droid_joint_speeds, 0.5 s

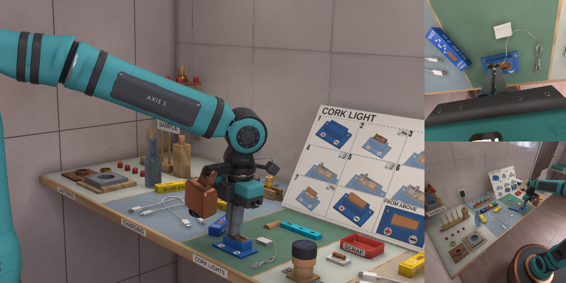R joints 55 -7 119 6 71 148, 356 -384 47, 5 10 -99, -42 -90 -11, 5. Camera -697 -794 491, 89 39 -22, 40 -91 1

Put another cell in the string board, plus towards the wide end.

[0.00, 0.00, 0.00, -0.01, -0.01, 0.01, 0.92]
